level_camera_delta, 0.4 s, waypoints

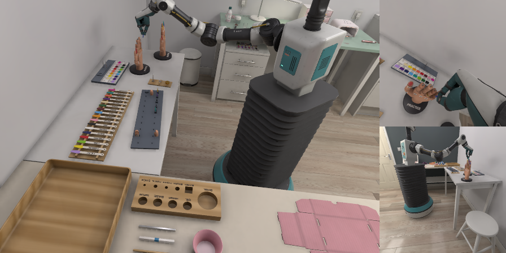R -219 509 1329, -2 100 -1, -98 -2 20, 0, tips 15 38 125, 17 50 125, 6 45 63, -10 43 56, -22 41 51. Base. Camera 1516, 6 66 75, 100 -8 0

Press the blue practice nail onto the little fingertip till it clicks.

R485513523501500500501t503514495i501494497m500500500r499501500l500500500 B500500500
